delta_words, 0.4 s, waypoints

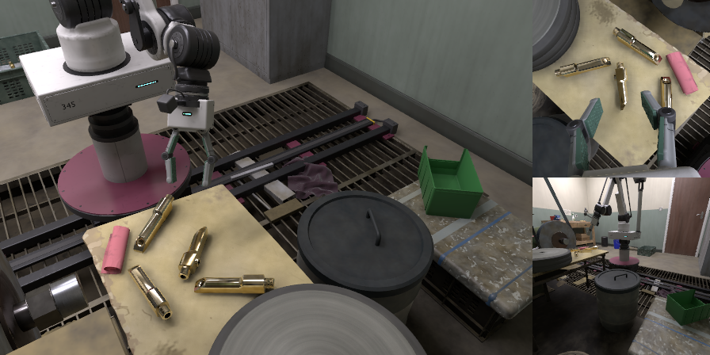R -154 530 630, -7 87 -49, -99 0 14, 57. Base. Camera 1223, 0 64 77, 100 1 0

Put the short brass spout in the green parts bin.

R right 3 down 119 near 3 tipaway 1 cw 1
